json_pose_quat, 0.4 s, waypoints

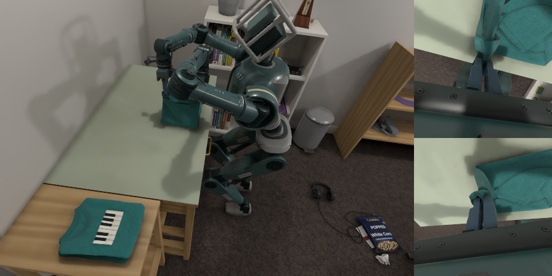R 455 35 182, -7 14 -99, 1 -99 -14, 4. L 305 35 180, 7 14 -99, 1 -99 -14, 7. Base. Camera 204 958 826, 2 -71 -71, -99 -12 9
{"right": {"position": [0.455, 0.035, 0.182], "rotation": [0.072, -0.997, -0.006, 0.036], "gripper": 0.004}, "left": {"position": [0.305, 0.035, 0.180], "rotation": [0.072, -0.997, -0.001, -0.036], "gripper": 0.007}, "base": [0.000, 0.000, 0.000]}

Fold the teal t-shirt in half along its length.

{"right": {"position": [0.454, 0.035, 0.182], "gripper": 0.002}, "left": {"position": [0.304, 0.036, 0.180], "gripper": 0.004}, "base": [0.000, -0.055, 0.000]}
